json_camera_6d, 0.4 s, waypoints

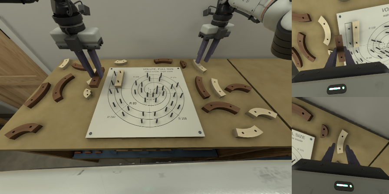R 317 -208 548, 2 64 76, 97 -20 15, 44. L -213 -99 419, -1 61 79, 100 0 1, 28. Base. Head -2 53. Camera 365, 0 -60 -80
{"right": {"position": [0.317, -0.208, 0.548], "rotation": [-0.244, -0.739, 0.628, 0.970, -0.197, 0.145], "gripper": 0.044}, "left": {"position": [-0.213, -0.099, 0.419], "rotation": [-0.004, -0.793, 0.610, 1.000, 0.002, 0.009], "gripper": 0.028}, "base": [0.000, 0.000, 0.000], "head": [-0.035, 0.924]}

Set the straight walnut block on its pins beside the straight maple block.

{"right": {"position": [0.317, -0.208, 0.548], "rotation": [-0.244, -0.738, 0.628, 0.970, -0.197, 0.146], "gripper": 0.044}, "left": {"position": [-0.164, -0.125, 0.451], "rotation": [-0.012, -0.798, 0.602, 1.000, -0.010, 0.006], "gripper": 0.016}, "base": [0.000, 0.000, 0.000], "head": [-0.036, 0.924]}
